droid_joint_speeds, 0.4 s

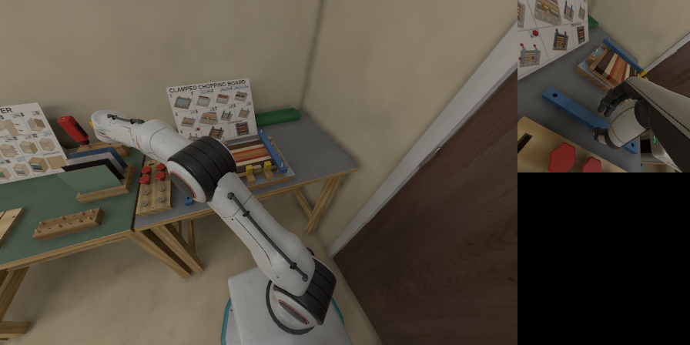R joints -37 40 63 -73 125 84, 617 264 51, 1 0 -100, -1 -100 0, 38, tips 22 37 176, 33 96 178, 9 96 178, -14 57 94, -30 55 85. Torso joints 369. Base. Head -19 47. Camera 17 132 595, 65 -23 -73, -33 -94 0

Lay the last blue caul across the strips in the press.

[0.01, 0.01, 0.12, 0.14, -0.19, 0.19, 0.74, 0.000, 0.005, -0.001, 0.000, -0.005, 0.000, 0.000, -0.008, 0.000, 0.000, 0.000, 0.000, 0.000, 0.000, 0.000, 0.000, 0.000, 0.000, 0.000, 0.00, 0.00]
